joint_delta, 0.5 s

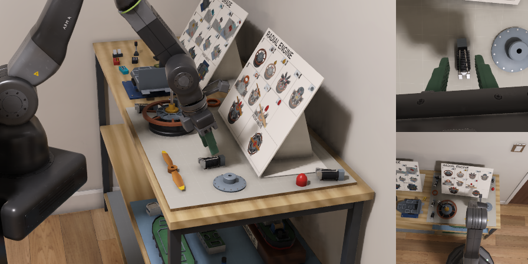R joints 52 39 104 10 16 164, 313 -410 73, 26 -25 -93, -70 -71 -1, 38. Torso joints 463. Base. Camera -1057 -923 836, 83 33 -44, 38 -93 1

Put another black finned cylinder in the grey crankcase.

R503505500500491499500 B500500500
